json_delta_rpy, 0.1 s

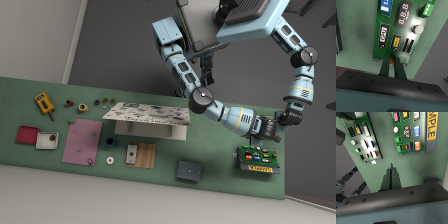R 603 -29 190, 0 0 -100, 87 -50 0, 3. L 598 190 48, 0 1 -100, -87 49 0, 14. Base. Camera 561 -467 1302, -21 9 -97, 38 92 0

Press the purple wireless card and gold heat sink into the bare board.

{"right": {"grip": 0.00}, "left": {"position": {"x": -0.2, "y": 0.6, "z": -5.6}, "rotation": {"roll": 0.1, "pitch": 0.1, "yaw": -0.3}, "grip": 0.00}}
